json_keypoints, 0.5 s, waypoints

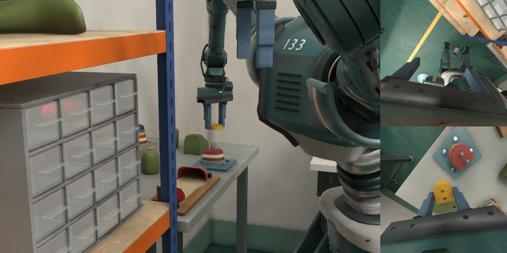R 141 -658 108, 1 0 -100, 85 52 1, 45. L 226 201 399, 0 -1 -100, 0 -100 1, 110. Base. Camera 394 908 460, -11 -97 -22, -99 11 -1
{"right": {"points": [139.6, -658.1, 228.1, 112.8, -675.2, 107.9, 168.5, -641.4, 108.4]}, "left": {"points": [225.8, 202.1, 519.4, 225.6, 136.1, 400.0, 225.6, 266.1, 398.9]}, "base": [0.0, 0.0, 0.000]}

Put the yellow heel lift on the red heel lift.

{"right": {"points": [200.6, -594.2, 217.0, 190.5, -617.0, 96.7, 214.5, -570.1, 97.3]}, "left": {"points": [225.9, 202.3, 519.4, 225.7, 136.2, 400.0, 225.6, 266.2, 398.8]}}
